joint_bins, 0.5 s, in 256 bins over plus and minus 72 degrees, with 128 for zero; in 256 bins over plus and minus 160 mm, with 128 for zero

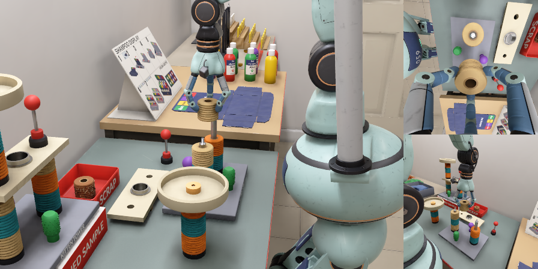R joints -6 -2 137 0 38 24, 288 36 274, 0 1 -100, 95 -30 -1, 50, tips 0 -33 146, 29 17 146, -29 17 146. Torso joints 281. Base. Camera -96 1153 706, 31 -86 -40, -94 -34 0

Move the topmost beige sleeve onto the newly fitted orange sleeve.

156 133 124 134 127 96 63 128 128 128 128 128 128 128 128 128 128 128 128 128
